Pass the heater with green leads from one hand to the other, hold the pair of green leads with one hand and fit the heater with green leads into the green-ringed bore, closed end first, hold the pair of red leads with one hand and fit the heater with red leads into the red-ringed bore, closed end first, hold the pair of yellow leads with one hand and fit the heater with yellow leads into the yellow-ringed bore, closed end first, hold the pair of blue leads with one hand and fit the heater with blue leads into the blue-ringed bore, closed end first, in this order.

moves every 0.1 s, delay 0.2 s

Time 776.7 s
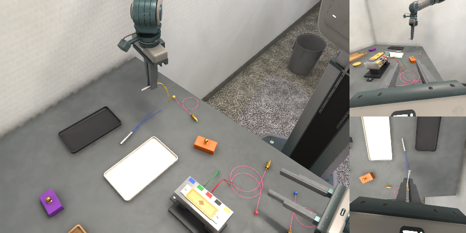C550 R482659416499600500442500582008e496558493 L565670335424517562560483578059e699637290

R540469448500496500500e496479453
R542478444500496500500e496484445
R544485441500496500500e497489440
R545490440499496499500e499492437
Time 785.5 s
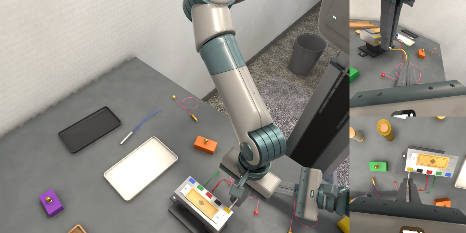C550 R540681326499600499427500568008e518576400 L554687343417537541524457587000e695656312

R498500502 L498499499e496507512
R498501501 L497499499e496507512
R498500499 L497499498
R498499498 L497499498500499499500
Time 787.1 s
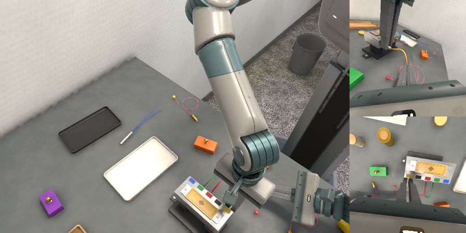C550 R536681322499600499427500568008e519577399 L551687340417538541523456587000e693660316

hold
R499499501500500501510
R499499501500500501509
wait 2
R504498505
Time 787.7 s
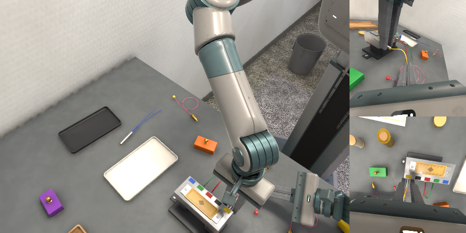C550 R536681322498600499427500568017e519577398 L551687340417538541523456587000e692660316

R510498511
R515498516
R518498520
R517498518
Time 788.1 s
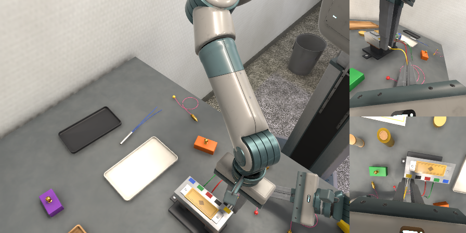C550 R537680323498600499427499568017e518576399 L551687340417538541523456587000e692660316

R512498513
R507499508
R503499505
hold
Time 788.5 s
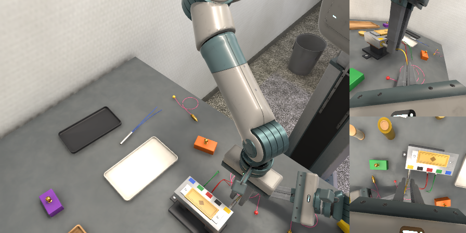C550 R542680328498600498427499568017e517575401 L551687340417538541523456587000e692660316

hold
hold
R501499501500500500490
R500499501
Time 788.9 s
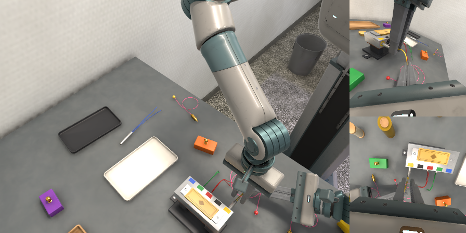C550 R542680329498600499427499568017e517575401 L551687340417538541523456587000e692660316

hold
hold
R499499500 L499499500
R497499497 L497499498
R494499494 L493498494
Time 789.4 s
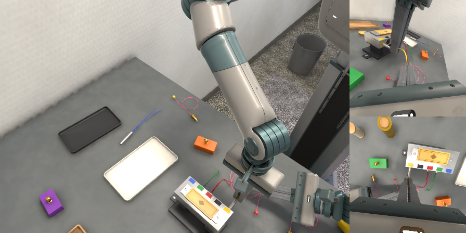C550 R542680329498600499427499568004e517575401 L551687340417538541523456587000e692660316

R491499491 L490498490
R489499489 L488499488
R488499488 L488499488
R489499489499500500500 L490499490499500501500
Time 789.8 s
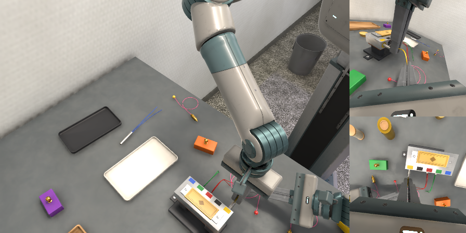C550 R540680327498600499427499568004e517575400 L550687338417538541523456587000e691660315

R491499491 L494499494
R494499494
R496499496
hold
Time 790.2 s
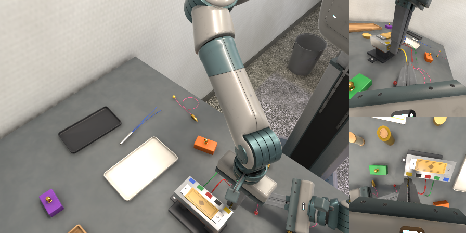C550 R536680323498600499427500568004e519577399 L546687335417537541523457587000e687660313

hold
hold
hold
hold
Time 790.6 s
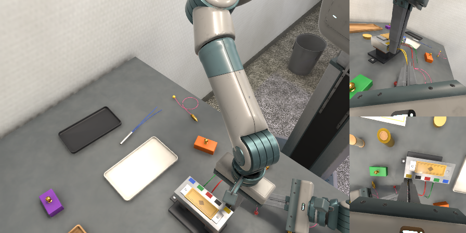C550 R536680322499600499427500568004e519577398 L546687334416537540523457587000e687660313

L503497498500501500526
L507495496500501500534
L516491490
L523487487500500500509
L526483488499502502500
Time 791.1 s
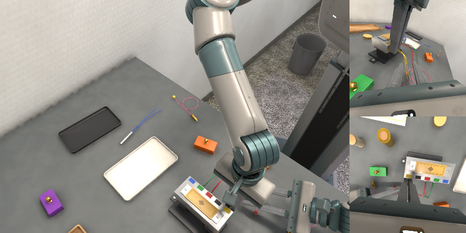C550 R536680322499600499427500568004e519577398 L548686333417537541523457587034e689658311

L522480496498504504508
R499498499 L510478510497507508500
R499496500499500500514 L497478525496511511508
R499491500 L485478539495514515500
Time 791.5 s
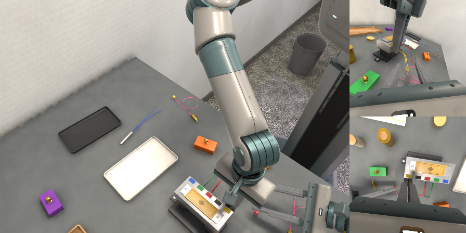C550 R536680322498600499427500568004e519577398 L554681330417536542526458587050e694654308

R500484502 L477478548494516517500
R502473505 L475480551493516517500
R501463508 L475481550493515516500
R494459514500499500500 L480484542495512513500
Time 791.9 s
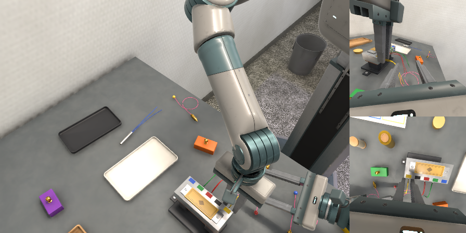C550 R536677322499600498427500568018e518575399 L549674343419525554546470583058e688657309

R485462521500499500503 L484487533496510510503
R471472531501498500500 L491492521
R461483539 L495495512
R452493545501497500500e473491543 L498498506499501502500
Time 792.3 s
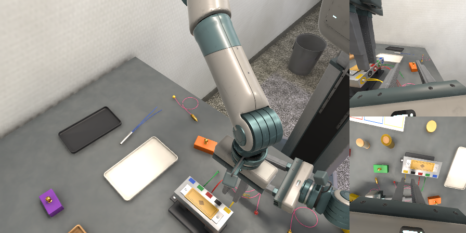C550 R532665327498600498426500568021e513566405 L543670354424518562559481579058e680662312

R447499548500497499503e472496548 L499498503500501501503
R445503550500497499500 L500499502500500501503
R444506551500497500500
R444509551501497500500
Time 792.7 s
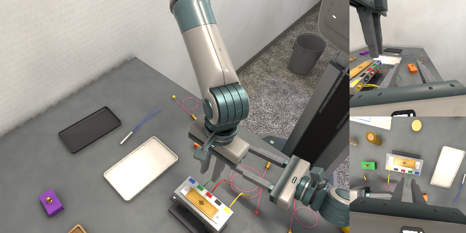C550 R517664341499600498424500565024e505564420 L543670355424517563560482578061e679662312

R445511550501497500504
R445512550501497500500
R445513550500497500500
R444513551500497500500
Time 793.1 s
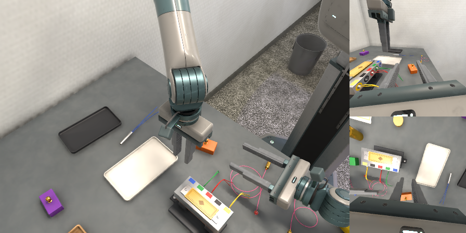C550 R499667355499600499422500563028e498566435 L543670355424517562560482578061e679662313

R444514551500497500500
R445514550501497500500e492511537
R445515549501497500503e494511532
R447519548501497500500
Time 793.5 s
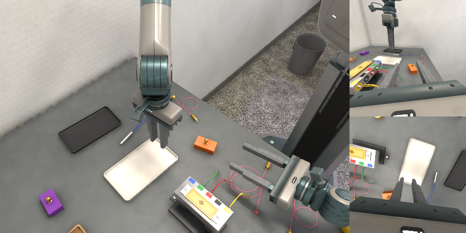C550 R482672371499600499420500560028e495569448 L543670355424517562560482578061e679662313

R449523545500497500500
R456528541
R463529534500498500500
R473525526
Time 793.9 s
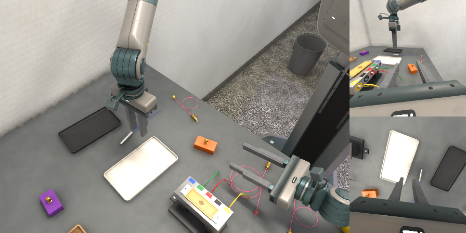C550 R468677383500600499418500558031e493572455 L543670355424517562560482578061e679663312

R481519517
R490511510500499501500
hold
hold
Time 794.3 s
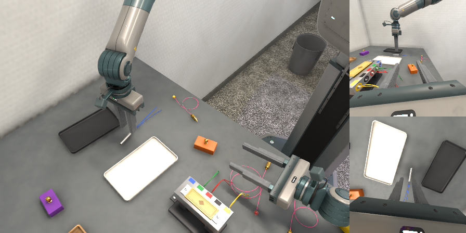C550 R459685391501600499418501557031e493579459 L542670355424517562560482578061e679663312

R500500502
hold
hold
R500506500500500500497
R500513500500500500495
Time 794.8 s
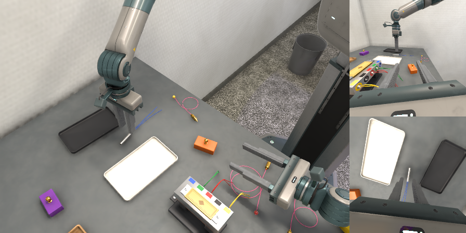C550 R458686391500600499417500556031e493580460 L543670355424517562560482578061e679663312

R499523500
R499530501501500500500
R499528501
R501522501
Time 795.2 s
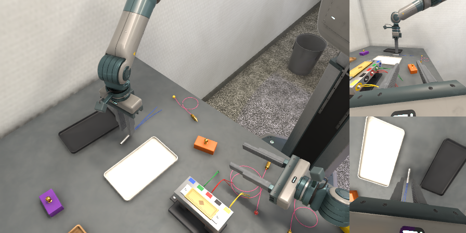C550 R458692391500600500417500556026e494584458 L543670355424517562560482578061e679663312

R500512501
R501506501
hold
hold
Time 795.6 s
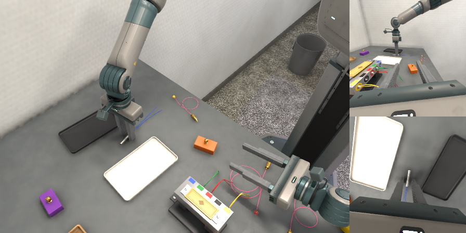C550 R457698392500600500417500556026e495588456 L543670355424517562560482578061e679663312

R501500500
R501500500500500500474
hold
hold
hold
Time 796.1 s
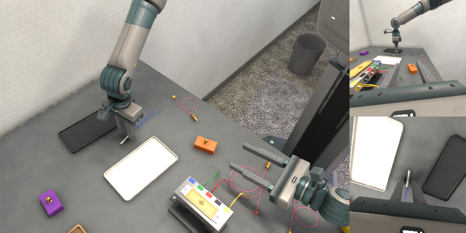C550 R458698391500600500417500556009e495589456 L543670355424517562560482578061e679663312

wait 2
R502494502
R504487502
R509473503
R514459504 L502498501
R520446505500501500500e495458520
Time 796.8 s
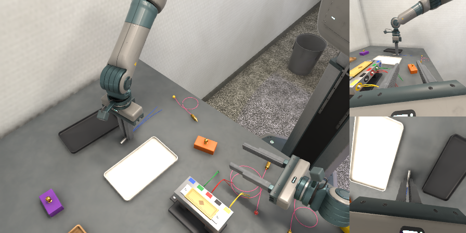C550 R458696391500600500417500556008e494586457 L542670355424517562560482578061e679663312

R525436504
R530432503500502500500
R533431500500503499500
R536432496500503499500
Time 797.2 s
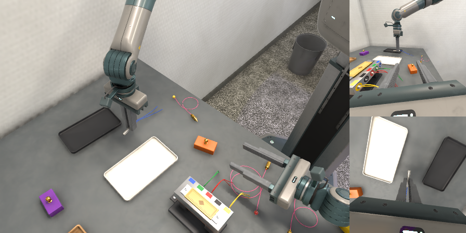C550 R464681392499600500418499557008e493573464 L543670355424517562560482578061e679662312

R538434491500504499500
R541440482
R544448474501504499500
R549460464e505472471
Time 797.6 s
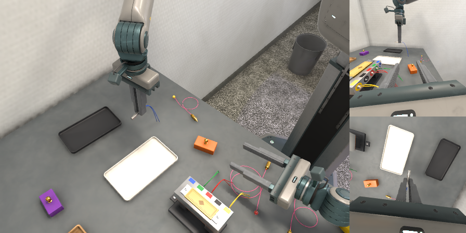C550 R473663391499600499419500559008e493562468 L543670356424517562560482578061e679662312

R552471458501504499500
R555480454500504500500
R557486451500504500500
R558490451500503500500
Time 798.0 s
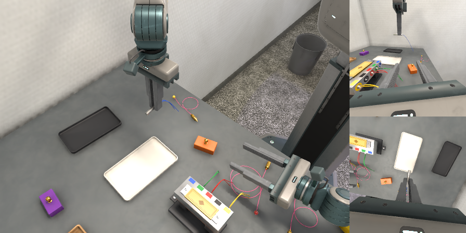C550 R488648380500600500422500563008e495552458 L543670356424517562560482578061e679663312

R558492450499503499500
R555497452499503499500
R552503456499503500500e514501448
R544510463500503500500e514503453
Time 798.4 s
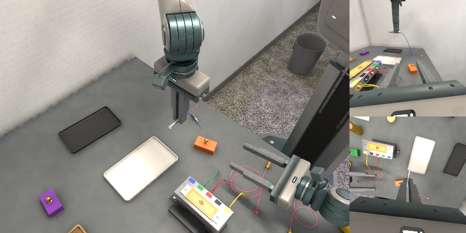C550 R506645365500600500424499566008e498550443 L543670355424517562560482578061e679663312

R535514471
R524513480499502500500
R515510488
R508505495499501500500
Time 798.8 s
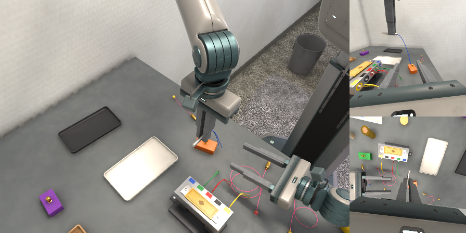C550 R518647354500600501426499568008e501550432 L543670355424517562560482578061e679662312

L500499502
R502500500
hold
hold
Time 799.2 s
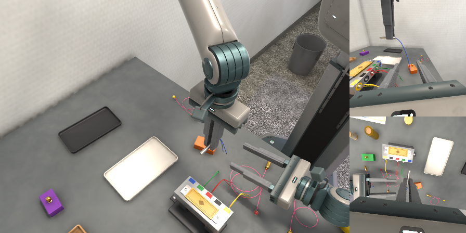C550 R522650351500600500427500568008e502552428 L543670355424517562560482578061e679662313

hold
hold
hold
hold
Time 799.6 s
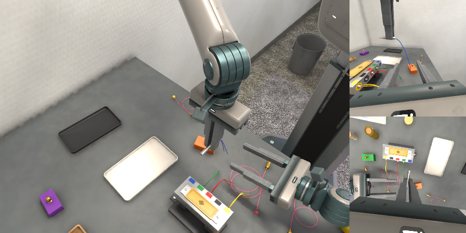C550 R522650350500600500427500568008e503552427 L543670355424517562560482578061e679662313

hold
hold
hold
Le498491483
Le496481466
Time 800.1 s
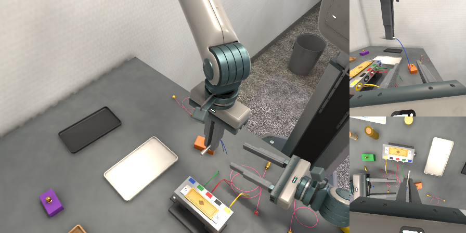C550 R522650350500600500427500568008e503552427 L543670355424517562560482578061e679662313

L500499501e494471451
Le491466448
Le488465449
Le486466454
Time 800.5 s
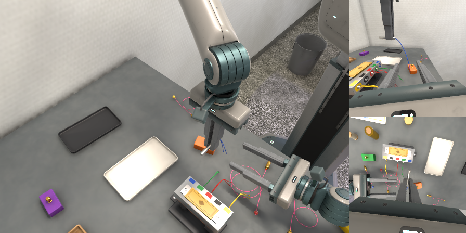C550 R522650350500600500427500568008e503552427 L543670356424517562560482578061e678655301

Le485468459
Le484470465
Le484473470
Le485477475
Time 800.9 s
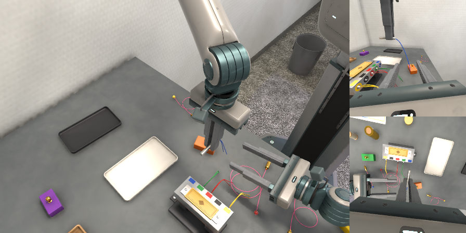C550 R522650350500600500427500568008e502552427 L543670356424517562560482578061e675648290

Le486480479
Le487483482
Le488485485
Le490487488
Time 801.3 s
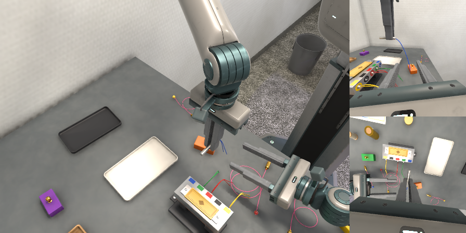C550 R522650350500600500427500568008e502552427 L543670355424517562560482578061e671640282

Le491488490
hold
hold
hold
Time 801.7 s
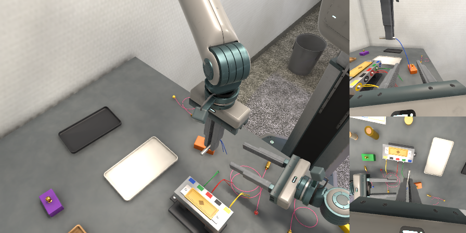C550 R522650350500600500427500568008e502552428 L543670355424517562560482578061e668635277

hold
L501499501
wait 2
L498500504501498499500
L494502508502495498500
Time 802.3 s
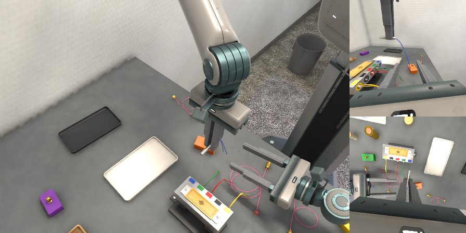C550 R522650350500600500427500568008e502552428 L543670355424517562560482578061e667634277

L487504515504491497500
L480507521506488496489
L474507525506488496500
L471507525504490497489
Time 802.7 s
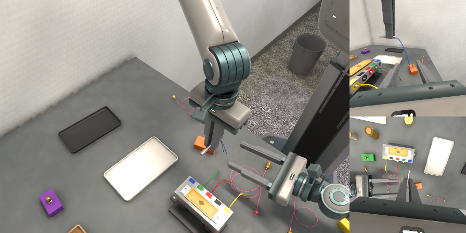C550 R522650350500600500427500568008e502552427 L540671358420517557554478581059e665638279

L474505521502494498500
L479504515
L488502509e481503502
Le488500499
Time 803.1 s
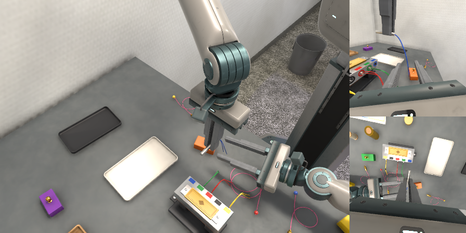C550 R522650351500600500427500568008e502552427 L532673365416517551546473585048e658643283

hold
L500499502500500500460
L500499501500500500460
L500499501500500500470
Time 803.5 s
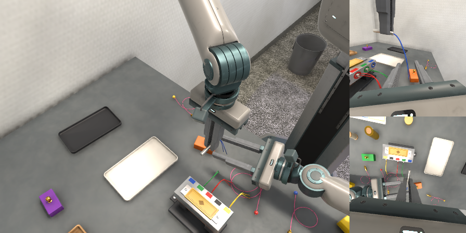C550 R522650350500600500427500568008e503552427 L530673366416517551546473585030e654643283

hold
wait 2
R500503501
R500509501 L501500501
R500521501 L503502501500499498500
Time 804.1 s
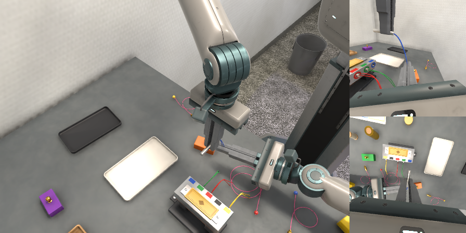C550 R522650350500600500427500568008e502552427 L530673366416517551546473585000e654643283

R500532501 L505506501501498496500
R500541501 L509511501502496493500e494491492
R500546500 L511515501503495491500e493490491
R500548500 L513518502503494489500e492490491
